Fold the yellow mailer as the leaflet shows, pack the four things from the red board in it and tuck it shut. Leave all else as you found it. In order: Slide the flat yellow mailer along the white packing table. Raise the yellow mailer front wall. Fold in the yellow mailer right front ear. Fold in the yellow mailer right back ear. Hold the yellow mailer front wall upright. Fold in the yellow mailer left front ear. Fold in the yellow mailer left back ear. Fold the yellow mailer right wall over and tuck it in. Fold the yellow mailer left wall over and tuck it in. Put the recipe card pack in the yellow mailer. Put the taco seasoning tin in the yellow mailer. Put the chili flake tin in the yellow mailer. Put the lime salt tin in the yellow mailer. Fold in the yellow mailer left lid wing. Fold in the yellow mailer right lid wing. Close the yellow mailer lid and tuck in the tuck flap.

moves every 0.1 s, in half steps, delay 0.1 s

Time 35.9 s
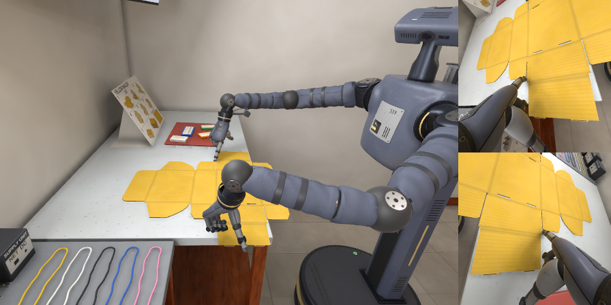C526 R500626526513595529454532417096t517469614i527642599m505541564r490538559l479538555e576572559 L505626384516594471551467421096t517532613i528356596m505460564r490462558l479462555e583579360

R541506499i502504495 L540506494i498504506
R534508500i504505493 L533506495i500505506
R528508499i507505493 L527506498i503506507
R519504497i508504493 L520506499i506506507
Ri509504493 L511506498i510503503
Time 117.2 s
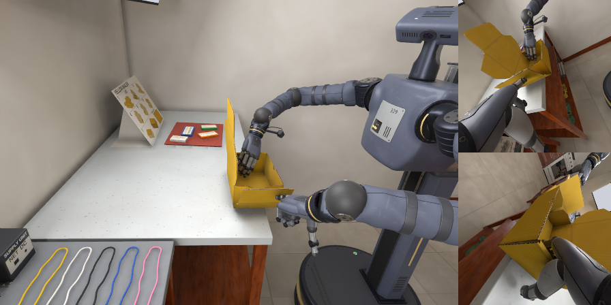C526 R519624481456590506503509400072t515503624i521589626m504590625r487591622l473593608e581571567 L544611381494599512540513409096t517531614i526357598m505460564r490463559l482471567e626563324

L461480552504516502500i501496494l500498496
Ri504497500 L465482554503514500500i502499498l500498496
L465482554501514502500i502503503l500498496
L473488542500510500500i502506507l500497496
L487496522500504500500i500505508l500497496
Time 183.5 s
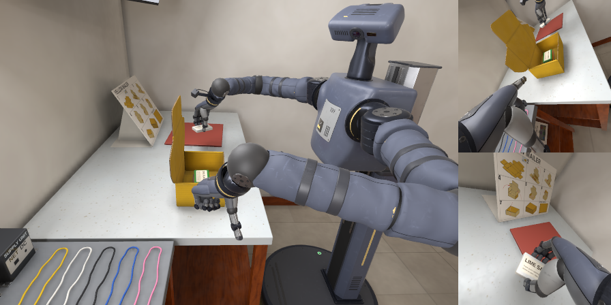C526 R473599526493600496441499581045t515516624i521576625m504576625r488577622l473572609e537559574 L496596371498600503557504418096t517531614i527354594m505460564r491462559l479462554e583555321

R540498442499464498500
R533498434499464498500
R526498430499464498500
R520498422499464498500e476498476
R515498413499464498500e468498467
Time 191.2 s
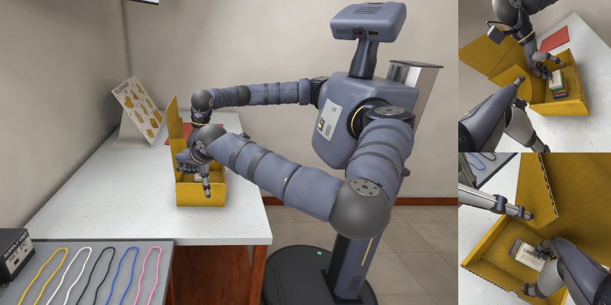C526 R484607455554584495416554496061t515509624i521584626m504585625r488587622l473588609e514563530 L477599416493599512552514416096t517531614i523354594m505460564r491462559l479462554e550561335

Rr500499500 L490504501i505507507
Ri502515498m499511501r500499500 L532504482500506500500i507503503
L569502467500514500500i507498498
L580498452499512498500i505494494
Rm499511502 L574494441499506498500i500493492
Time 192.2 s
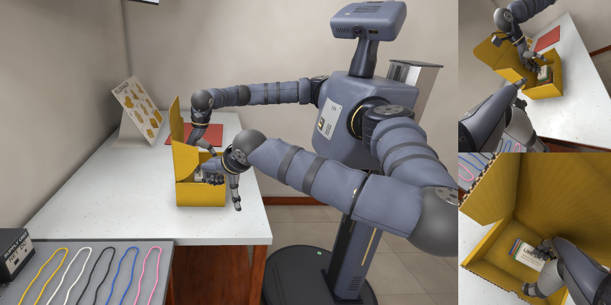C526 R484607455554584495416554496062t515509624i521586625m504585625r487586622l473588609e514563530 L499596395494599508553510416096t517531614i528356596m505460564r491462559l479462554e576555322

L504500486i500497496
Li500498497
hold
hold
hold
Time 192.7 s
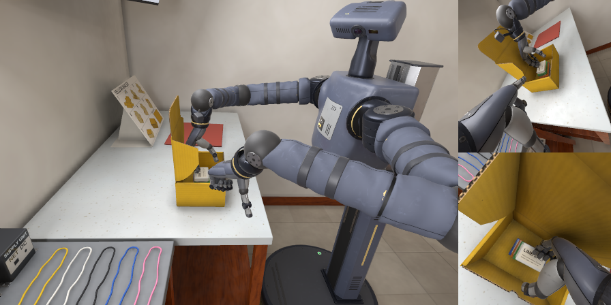C526 R483607455554584495416553496062t515509624i521586626m504585626r487586622l473588609e514563530 L503595389495600506556508417096t517531614i527354595m505460564r491462559l479462554e582554321

Rm500511500 L493504498
Ri502512499 L490504498
hold
Rm501511500
hold
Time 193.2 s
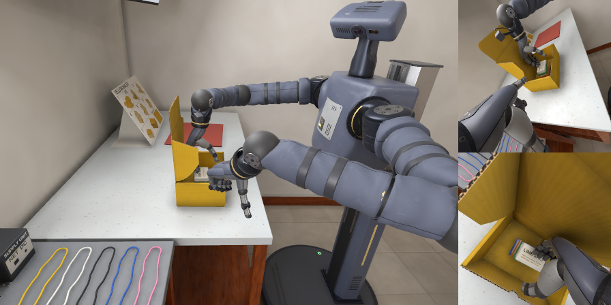C526 R483607455554584495416553496062t515509624i521585626m504586625r487586622l473588609e514563530 L503596389495600506556508417096t517531614i527355595m505460564r491462559l479462554e581554321

hold
R515498503502500509500m500510501 Lt498475511i497520519m500498529r499500527l502505519
R528470502504498523500i501512499 Lt498469511i494551530m499459560r497467559l500490546
R533454501503498531500i500505499m500504500 Lm499453555r497450557l494455552
R537450500502498536500i499492500m500493499e501462523 Lt500484502i497531510l492445533
R539458503502498536500i499489501m500491500e503468521 Li500517501e499496498
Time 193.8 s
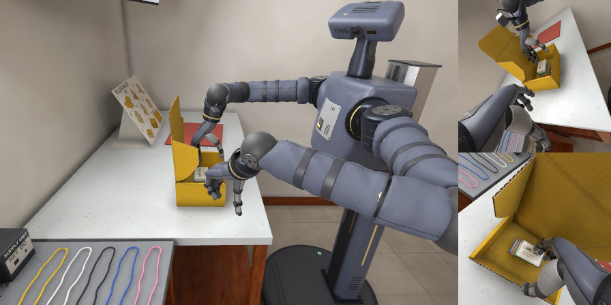C526 R488600455536593497407536497072t515509624i522596625m504595626r487586622l473588609e514560534 L502596389496600506556507417075t515503624i521402625m504423624r488427620l476438608e581554321

R536468508502496536500m500492500e504478517 Li500506500
R526478527501488531500i499496500e513484542 Li500506500
R521486548500478524500 L501502504499496498500t499498498
R511494570500470516500 L507498526499484498500t500502500i500504500
R501502584499466508500 L511494549499472498500t500493500i500507500m500502500
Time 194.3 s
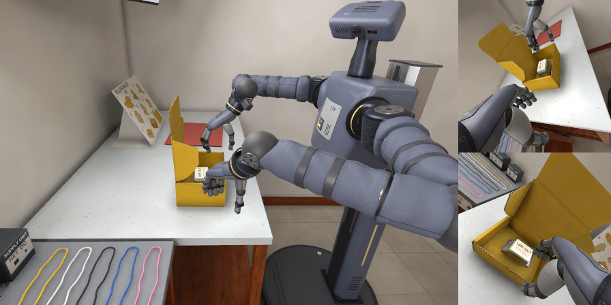C526 R495594463508600500402507484062t515509624i521586625m504586626r487586622l473588609e517554545 L502596389496600506558507419066t515495624i521414625m504415625r488415621l472413609e581553321

R495506589498464504500 L513492558497466497500t500497500i500502500m499500500
R495506589498462504500 L513492558497464497500t500488500i500504500m500502500
R495508589498462504500 L513494558497464497500t500499500i500496500m500499500
R494506590498462504500 L514494556497466497500
R492506594498462504500 L513492558497466497500
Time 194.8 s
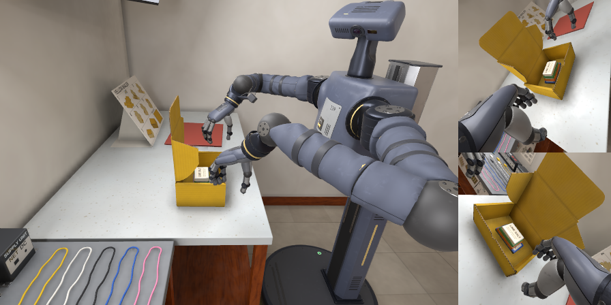C526 R494595487502600501413502451062t515509624i521586625m504586626r487586622l473588609e537556573 L506594405498600502581503442057t515488625i521417625m504416625r488415621l472413609e574553323

R489504600498462504500 L510492560499464496500i500499500
R483504605497464503500 L504494565499464496500
R479502608497464503500 L498496571499464496500t500501500
R479502608498464501500 L488500581498466494500
R479502608498464501500 L476502592499468493500e385494599
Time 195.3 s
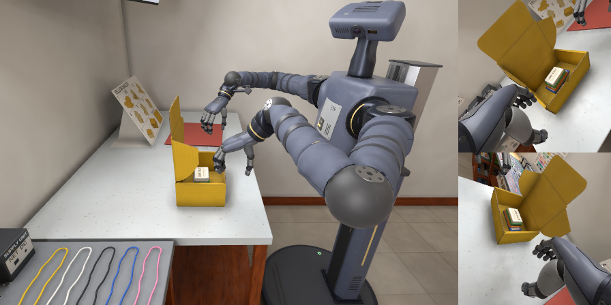C526 R490596516499600498435498424062t515509624i521586625m504586626r487586622l473588609e560556590 L507592423501600500596499472061t515491625i521415625m504415625r488415621l472413609e550554334

R479502608498466501500e525496510 L469504596499470493500
R481502601498468501500e512494505 L466504595499470490500
R489500560500478503500 L461508587501474486500
R497502518 L458514571501478480500
L454522542502486475500
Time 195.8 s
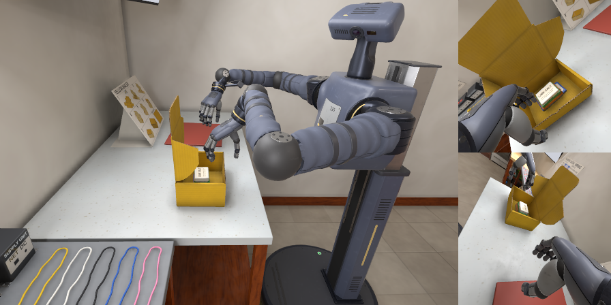C526 R485596539498600496457496410062t515509624i521586625m504586626r487586622l473588609e567555592 L498594448512599501599488499061t515491625i521415625m504415625r488415621l472413609e524553364

L453526516505494469500
L454528502507498468500
L459526498506498471500
L476518497504498480500
L493506498
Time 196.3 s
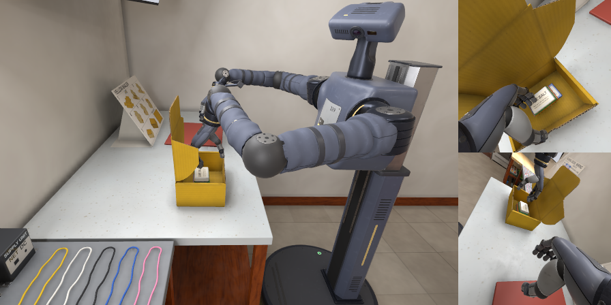C526 R485596539498600497457496410062t515509624i521586625m504586626r487586622l473588609e567555592 L487601452539592506592460504061t515491625i521415625m504415625r488415621l472413609e520558375

R502498499
hold
hold
hold
hold
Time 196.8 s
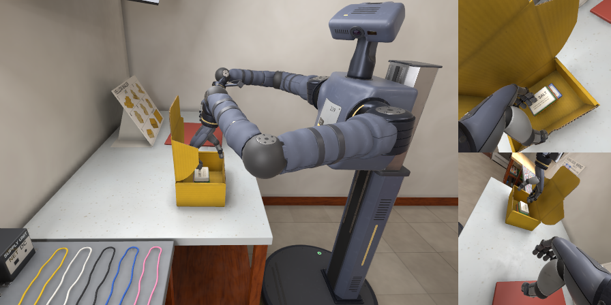C526 R485596539498600497457496410062t515509624i521586625m504586626r487586622l473588609e567555592 L487601452540591507591459504061t515491625i521415625m504415625r488415621l472413609e520559375

R500500500 L501498502
hold
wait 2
Rt501496502i500502501m499493500r500493500l497496501
R500500500t502490500i500509499m498496501r497496502l498492502
Rt503483498i501509499m499491498r498491499l499492502
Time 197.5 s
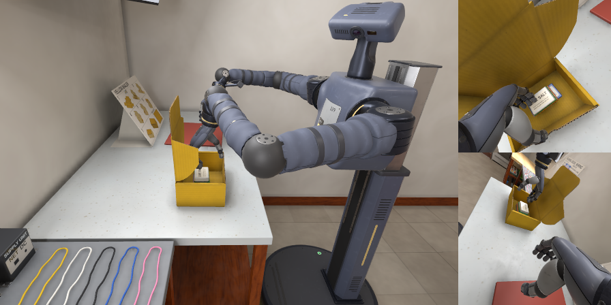C526 R485596539498600497457496410064t516506626i521587626m504582626r487583622l471585610e567555592 L487601452540591507591460504061t515491625i521415625m504415625r488415621l472413609e520558375

Rt503481496i502509499m501492498r498491499l499492501
Rt502485497i502509499m502492498r500491499l499492501
Rt500489497i501509498m501492498r501492498l500492501
Rt499489496i501509498m500492497r501492498l500492500
Rt499489495i501509497m500492497r501492498l500492500
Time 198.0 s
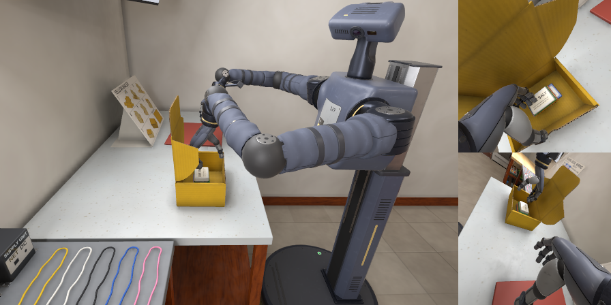C526 R485596539498600497457496410090t518481621i523604623m504569622r486569620l470571612e567555592 L487601452540591507591460504061t515491625i521415625m504415625r488415621l472413609e520558375

Rt499490495i501508497m500492497r501492497l501492500
Rt499492496i501508497m500492497r501492497l502493499
Rt499495496i501508496m500493496r501492497l502493499
Rt500495497i501508496m500493496r501493497l503493499
Ri500508496m500493496r501493496l503493498
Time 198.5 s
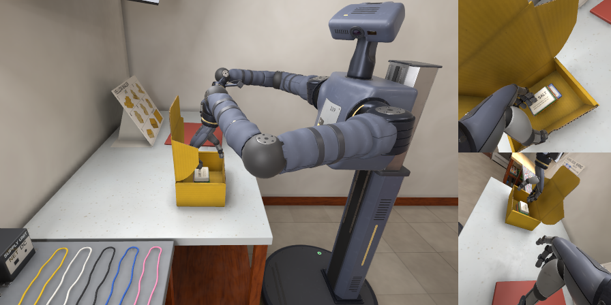C526 R485596539498600497457496410096t517473616i524616618m504558617r487557616l472560611e567555592 L487601452540591507591460504061t515491625i521415625m504415625r488415621l472413609e520558375

Ri500508496m500493496r501493496l503493498
Ri500508495m501493495r501493496l502493498
Ri501508495m501494495r501493496l502493498
Ri501507495m500494495r501494496l503493497
Ri501507495m500494495r501494495l503494497
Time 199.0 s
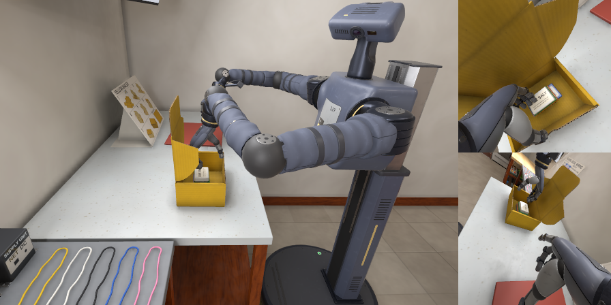C526 R485596539498600497457496410096t518470615i525629611m505547610r489546610l476549608e567555592 L487601452540591507591460504061t515491625i521415625m504415625r488415621l472413609e520558375

Rm499494495r501494495l503494497
Ri500503497m499495495r501494495l503494497
Ri500503497m500495494r501495495l503494496 L495506497500500494500
Rm500495494r501495495l503494496 L483516496503500482500
R478504490497496500500i501503496m500495494r501495494l503494496 L476524497505498475500
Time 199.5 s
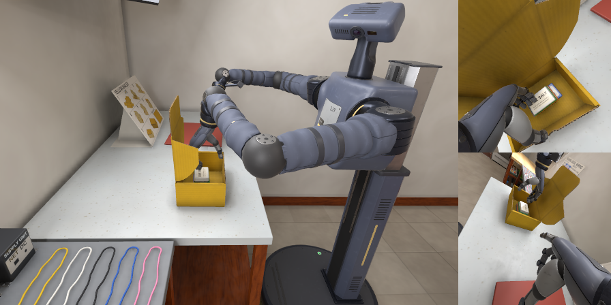C526 R485596539498600497457496410096t518470615i526636605m504538602r490537602l480539603e567555592 L486602452543590507590456504061t515491625i521415625m504415625r488415621l472413609e520559375

R438514477494490502500i501503497m501496494r500495494l503495496 L479526497503498479500
R410522469493486504500i501504496m501496494r500495494 L486526496501500486500
R402524466491484502500i500505495m501496494r500496494 L496522498500500494500
R408520461491484502500i500502497m500497494r501496494l502499498 L502518499
R421516455493484504500i500502497m500497494r501496494e417512434 L502520499
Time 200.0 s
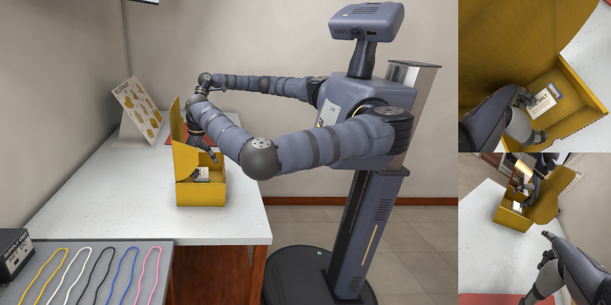C526 R465601531498599490467490406096t518470615i527642599m506531592r491530592l481533598e549560583 L483607452555583509583444503060t515491625i521416625m504416625r488415621l472413609e519562379

R443512446495484504500m500497494r501497494 L503522500m500497501
R472506437498486504500m500497493r500497494l502500498 L504520499i500496501
R500504445500490503500r500497494 Li500494501m500494501r500497500
R522502465500492500500m500500496r500497494l502500498 Li500493501m500492502
R535502483500492500500m500501497r500498494l503500498 Li500491501m500491502r500496500
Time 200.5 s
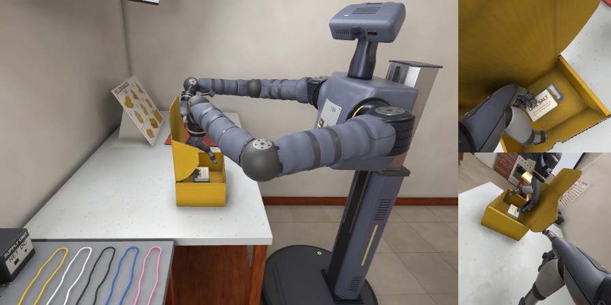C526 R457603517497599486480486403096t518470615i527643597m505528583r492526584l481531595e534563570 L482608452553584510584446503057t515492625i521420625m504419625r488416621l472413609e519563379

R539502493500494500500r500499495l503500498 Li501491500m500491501r500496501
R539502496i501501499m500501497r500500496l502500498 Li501490500m500490501r500496501
R537502491i502501499r500500496l502500498 Li501489500m500490501
R536502487500502500500i505501499m500501497l502500498e525494523 Li501489500m500489501
R532502482500504500500i507501499r500500497l503499498e523492520 Li501488500m500489501
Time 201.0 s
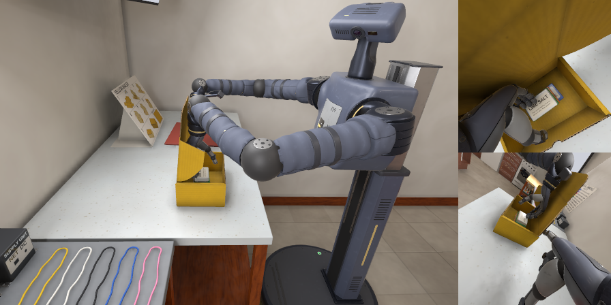C526 R468603514497599487482486403096t518470615i524643597m505529578r492525577l482529591e541564576 L483608452553584509584446503058t515492625i521418625m504418625r488415622l472413609e519563379

R531500478499504498500m500501498r500500497l502500497e520494517 Lm500489501
R527498474499506498500i507501498m500501498r500501497l502500498 Li501487500m500489501r499497500
R525494468500508500500i506502497m500501498r500501497l502500498 Lm500488501
R523494462500510500500i505502497m500501498l503500497 Li501487499
R516492454500512500500i503502497m500501498r500501497 Li502486499
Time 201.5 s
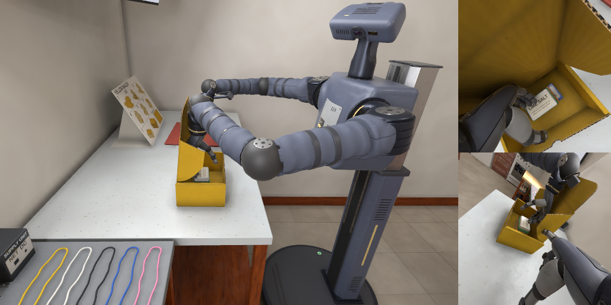C526 R477602507496599487475486404096t518470615i529643597m505531575r492526573l482528588e546562581 L483607452553584509584446503060t515492625i521417626m504416625r487413622l472413609e519563379

R507488447500514500500i499502497m500501498 Lm500488501
R494488441500518500500i496502497m500501498r500501498l502500497 Li502486499
R480492440500522500500i494502497m500502498r499501498
R465494448498524501500i494502498r499501498l502500497 Li502485499r500499500
R451498458498520501500i495499501m500502498r499501498l502500497 Li502485498
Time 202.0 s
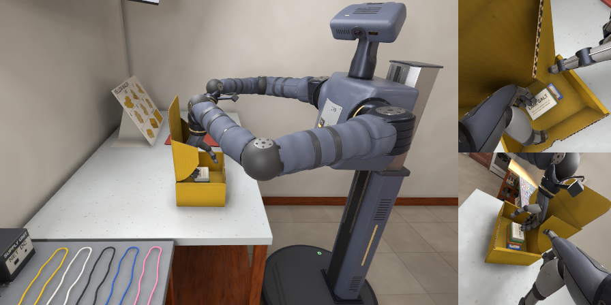C526 R476599493494599488458486410096t518470615i525643596m505533571r492528570l483527584e543560578 L483607452553584509584446503061t515492625i521416626m504415625r487413622l472413609e519563379

R455502473500512500500i498498503r500501498e468490472 Lm500488501
R475504487i501498503m500501498r500501498l502500497e487494488 Li502485498r500500501
R512502508500498500500i505497503m500502498r500501498l502500497e513500512 Lr500500501
R552504529500490500500i506500500r500502498l502500497e539496535 Lr500501500
R572502549502488499500i507502497m500502498l502500497 Li501485499
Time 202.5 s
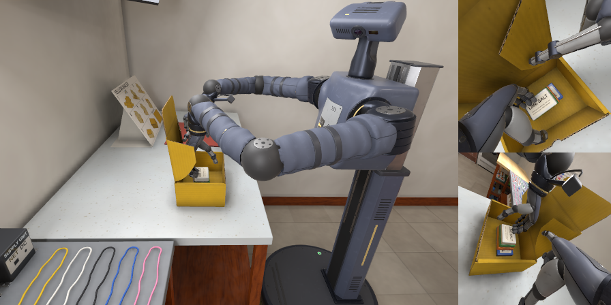C526 R473599489493599488453486413096t518470615i527640600m505536568r491530566l483527580e538559574 L483607452553584509584446503061t515492625i521415625m504415625r487414622l472413609e519563379

R571496560500490497500i504503496m500502498r499502498l502500497
R565494568502496496500i500504496l502500497 Lm499488501
R554492578505504496500i496502499m500502498r499502498l502500497
R545490583507508496500i496500500
R542492585508512493500i497500499m500502498r500502498l502500497
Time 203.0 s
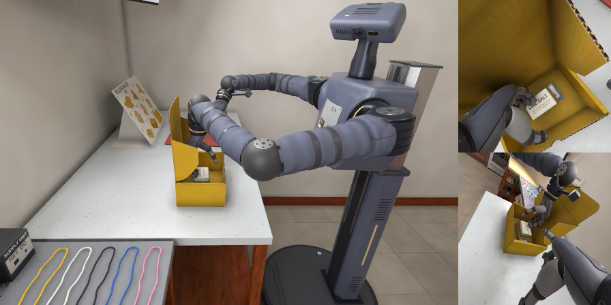C526 R492597508494599490456488411096t518470615i529645595m505539566r491533563l483527576e558557588 L483607452553584509584446503062t515492625i521415625m504415625r487414622l472413609e519563379

R529494565506510495500i499501499 Lm500488502
R511498531505504496500i499500501r500502499
Rr499502499l501501498
Ri500500499r499502499
Ri500502497r499502498l501501498
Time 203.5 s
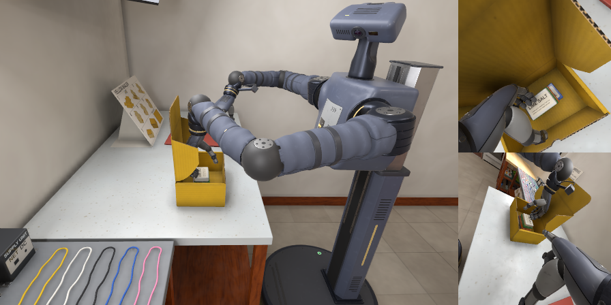C526 R498595519496600494451493413096t518470615i527644597m505540564r490536560l483527573e570554593 L483607452553584509584446503062t515492625i521415625m504415625r487414622l472413609e519563379

Rl501501498 Li501486499
Rr500501499l501501497
R492504499
R490506501l501501497
hold
Rl501501497
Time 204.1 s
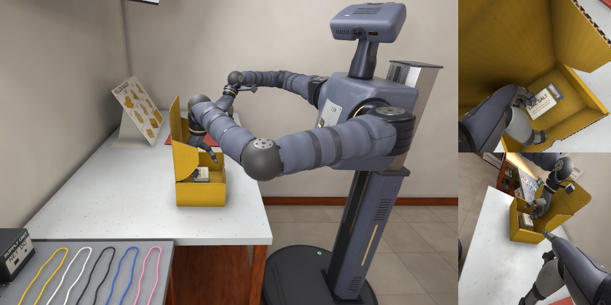C526 R497596519496600494451493413096t518470615i526644596m505540564r490537559l482529569e570554593 L483607452553584509584446503062t515492625i521415625m504415625r487414622l472413609e519563379

Rl501501497
Li501489500m500490501r500501500
Rl501501497 L509508498498500501500t500492500i500506501m500507501r500509500l500509500
L521484500496502514500t500489499i500511500m500511500r500512500l500512500e506482476
Rl501501498 L531464499495502525500t500489500i500509500r500512500l500510500
Rl501501498 L535448501496500532500t500491500i500510499r500505500l500503500
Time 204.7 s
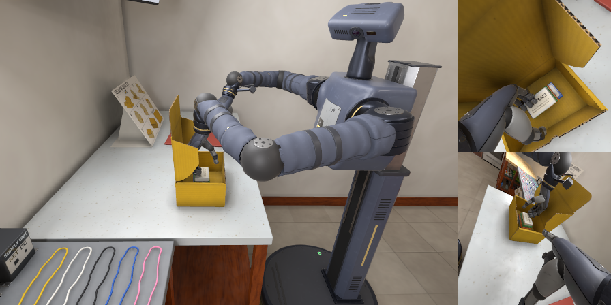C526 R496596519497600494451493413096t518470615i527644596m505540564r490537559l482530565e570554593 L485605452546588507589454503046t515483624i521422626m504422626r487423622l473423609e520561377

Rl501501498 L539454503495502534500t500498500m500506500r500504500l500504500
Rl501501498 L537462503495502534500t500497500i500506500m500505500
R511512491500498500500l501501498 L528462499499500533500i500501500m500501500
R530530477502492499500 L522452494506500532500t500489498i500505499m500502499r500501500
R541540467504488499500l501501498 L509440489515500527500t500497499i500502499
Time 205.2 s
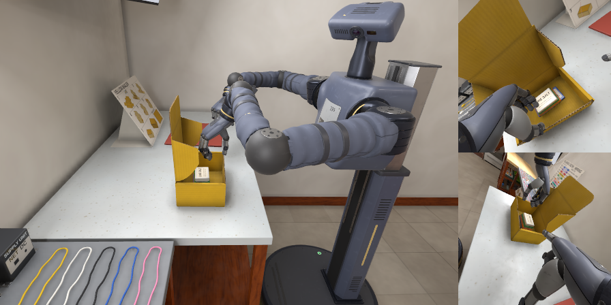C526 R498598518497600494452493413096t518470615i526644596m505540564r490538559l481531562e570554593 L493593452515599505599485504033t515477625i521429625m504429625r487429622l472427609e521554371

R544542465503488500500 L490428482526498517500t500492498i500506499m500504499
R541540465502490499500l500501498 L474422483533498511500t500505501i500498501m500500501e528488447
R534540466502490499500l500501498 L467418483533498508500m500499501e526490451
R524538463502492499500 L463414487534498505500e521490466
R515534463502494499500l501501498 L458412491531500502500
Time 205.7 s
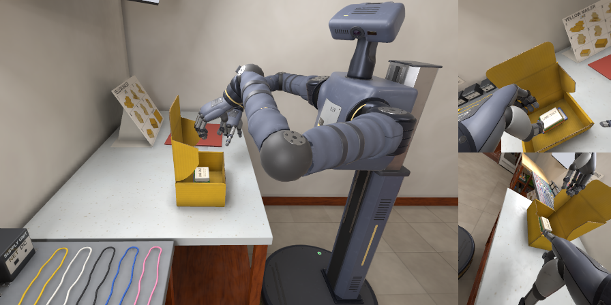C526 R509609508498600496461496408096t518470615i527644596m505540564r490538559l480532560e569557593 L488572448500595531600499504030t515475624i521431625m504430626r487429622l472428609e527550359

R507530465l501502498 L455412494530500501500
R500528466i501502497 L453412498528498499500
R498526467l500502499 L448418500528498499500
R497524469l500501499 L438426501526500499500
R495524467l500501498e468508485 L425454499518500500500
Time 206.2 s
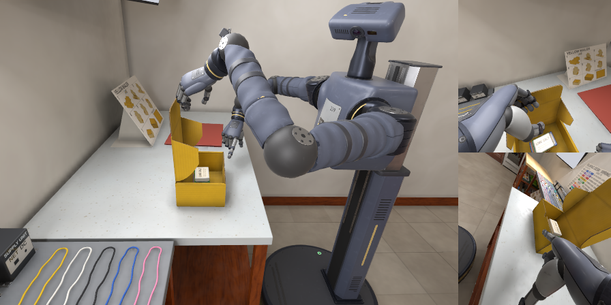C526 R510617498499600497463497407096t518470615i527644596m505540564r490538559l480535558e561561590 L474547449500583556600497504031t515476624i521430626m504430626r487429622l472428609e528547357

R495524467l500501498e470512484 L411490498510500499500
R496518477l500501498e481510490 L428510496
R499508490l500502499 L467510499501498502500
Rl500502499
R503498500
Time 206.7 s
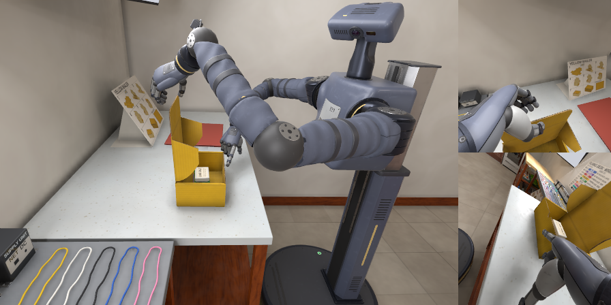C526 R509622492499600497463497407096t518470615i527644596m505540564r490538559l479537555e555564586 L458544449501579562600496504031t515476624i521430626m504430626r487429622l472428609e525547364

L502500499
hold
hold
R503498500
hold
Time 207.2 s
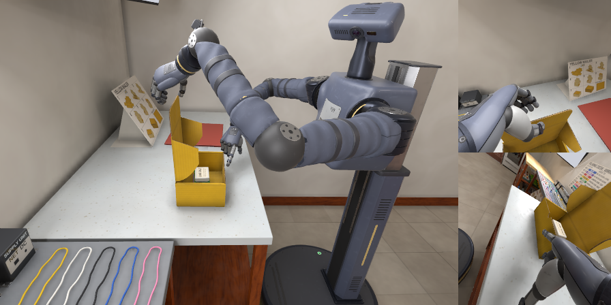C526 R509621493499600497463497407096t518470615i527644596m505540564r490538559l479538555e555564586 L458544448500579562600497504031t515476624i521430626m504430626r487429622l472428609e525548363

R503500500
hold
hold
R490500501 L501520502t500495500i500505500m500505500r500505500l500505500
R482500500 L504540502t500494499i500503499m500502499
L503550500t500497500i500503500m500503500r500503500l500503500e508522485
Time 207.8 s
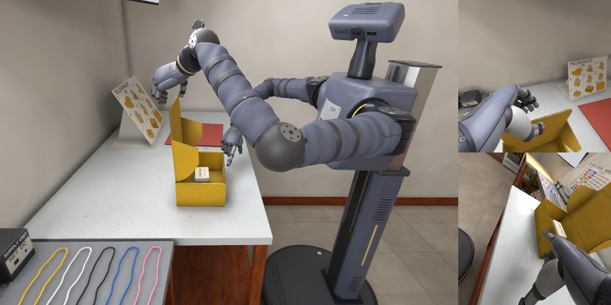C526 R509621493499600497463497407096t518470615i527645596m505540564r490538559l479538555e555564586 L459546449500579562600497504030t515476624i521431626m504431626r487430622l472429609e525549363

L502546499t500495499i500503499m500502499r500502500l500501500
R500498500 L504526499t501488497i500507499m500504499r500501500
L503508500t500499500i500501500m500501500
Lt500493498i500503499m500502499
Lt499506502i500497501m500499501
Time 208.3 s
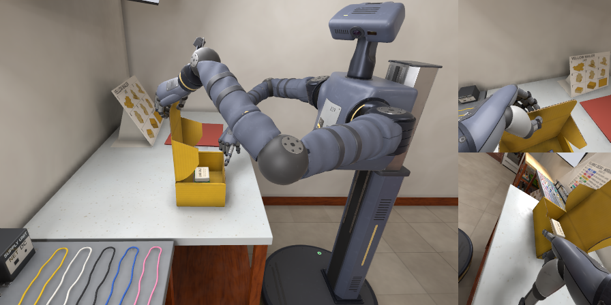C526 R507621493499600497463497407096t518470615i527645596m505540564r490538559l479538555e554564586 L459555449500579562600497504013t516465622i521438624m504436624r487435622l472432610e526553361

hold
Lm500499501
R502500499
hold
R502500499i500502497 Lt500501500
hold
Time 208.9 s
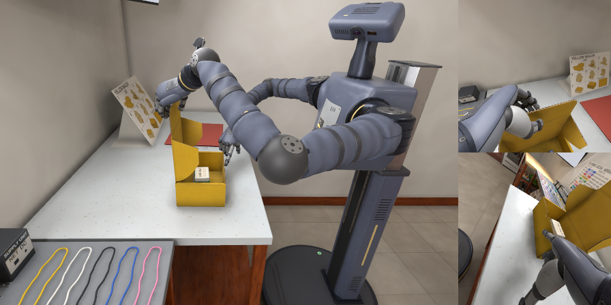C526 R507621492499600497463497407096t518470615i527645596m505540564r490538559l479538555e554564586 L459555449500579562600497504020t515471624i521435625m504435625r487435622l472432610e526553361

hold
Lt500496500i500504500m500504500r500504500l500505500
Lt500495500i500505500m500505500r500505500l500506500
Li500505500m500505500r500505500l500506500
Lt500496500i500505500m500505500r500505500l500506500
Lt500496500i500505500m500505500r500505500l500506500
Lt500496500i500506500m500505500r500505500l501506500
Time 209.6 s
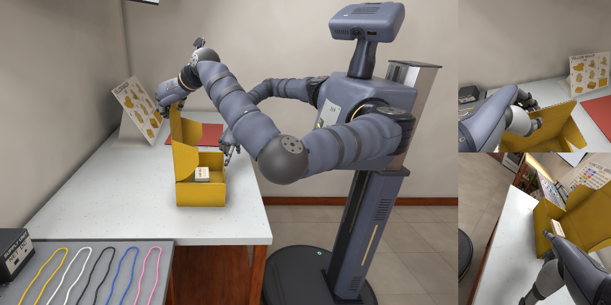C526 R507621492499600497463497407096t518470615i527645596m505540564r490538559l479538555e554564586 L459555449500579562600497504010t515466624i521441626m504441626r487441622l472439610e526553361

Lt500496500i500506500m500506500r500505500l501506500
Lt500496500i500505500m500505500r500505500
Lt500498500m500502500r500505500
Lt501493498i499504498m500501499r500506500l500504500
L501500502t502486495i499506497m500502498r500503499
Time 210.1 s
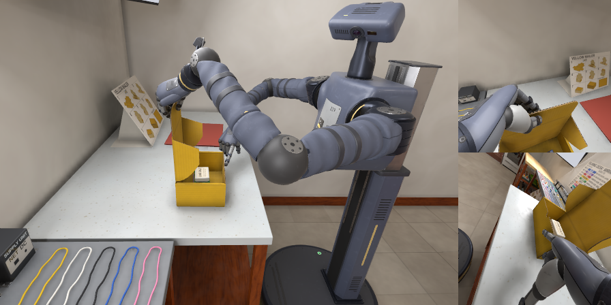C526 R507621492499600497463497407096t518470615i527645596m505540564r490538559l479538555e554564586 L459555449500579562600497504001t515463625i521448626m504447626r487448622l473447610e526553361

Lt502481492i499508496m500503497r501504498
L503500500500500503500m500503498r501504498l501502499
L511500501499500517500t502481493i499509497m500504498
L521502500499500530500l501502499
L527504501500500534500t502483494
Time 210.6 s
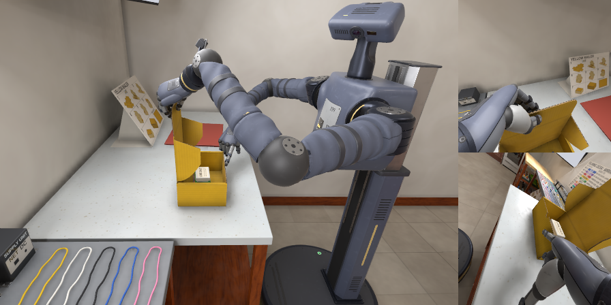C526 R507621492499600497463497407096t518470615i527645596m505540564r490538559l479538555e554564586 L461555449493579561600506504000t515461624i520448626m504448625r487450622l472450610e528555357

L527506501499498535500i500511496
R500500500 L527510501498498534500
L528512502498500534500
L530518501499500535500t500483494i498512495
L531522502499500535500
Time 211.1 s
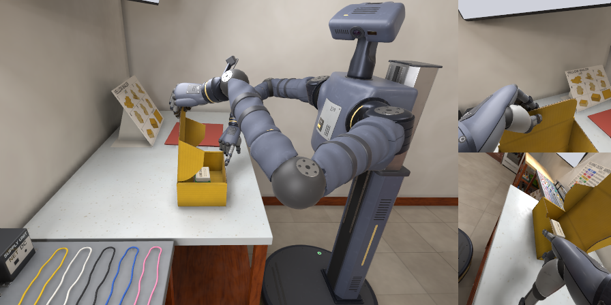C526 R508621492499600497463497407096t518470615i527645596m505540564r490538559l479538555e554564586 L467555449469574560593536504000t517460624i522447626m504448625r487451622l473451609e533561351

L528528502499500533500t498484494i498514494l499500500e524542485
L524534500499500533500e526546488
L520538501496498532500
L517544501498498531500t497487494m501505498l500501500
L514548501499500533500t499487494i501514495
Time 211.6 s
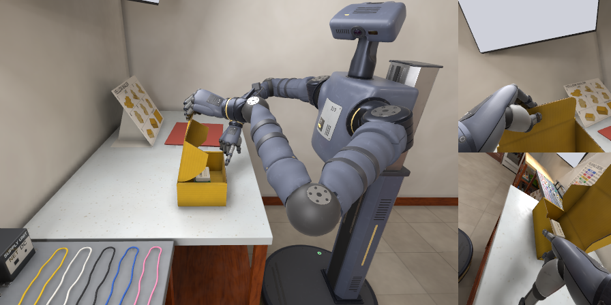C526 R508621493498600497463496407096t518470615i527645595m505540564r490538559l479538555e554564586 L475558449446559560575566503000t518457623i520444627m503447625r487450622l472451609e540572347

Ri500502497 L508552501498498531500
L504556502498498531500
L500558503498498531500e543574510
L497560503499498530500e544574515
L497554503501498528500e544572520
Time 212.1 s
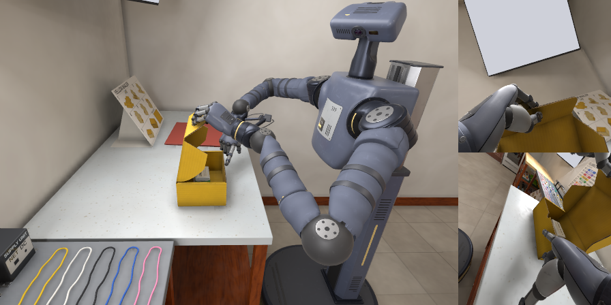C526 R508621492498600497463496407096t518470615i527645595m505540564r490538559l479538555e554564586 L480566449428536559545589501000t519459623i522446626m504446626r486446624l471447611e552594348

L496538501502498514500e530548516
L493524501t500482493i498507497m500506497l502506498e512520511
hold
L493516501503500495500
hold
